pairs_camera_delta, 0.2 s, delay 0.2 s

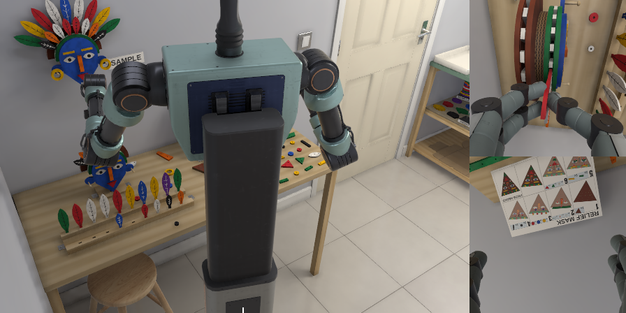R 118 -279 1678, -36 7 93, -93 10 -36, 126, tips 0 -75 146, 12 74 147, -12 74 147. L -520 -65 1666, -16 79 59, 52 58 -63, 0, tips 0 6 145, 12 -9 146, -12 -9 146. Base. Camera 1979, 1 -81 -58

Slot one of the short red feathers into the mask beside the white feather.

R: position x=+0 y=+0 z=+0 index index_x=+0 index_y=+0 index_z=+0 middle middle_x=+0 middle_y=+0 middle_z=+0 | L: position x=+2 y=+11 z=+9 thumb thumb_x=+0 thumb_y=-18 thumb_z=-11 index index_x=+0 index_y=+16 index_z=-8 middle middle_x=+0 middle_y=+16 middle_z=-7 | base forward=+0 left=+0 turn_left=+0.0
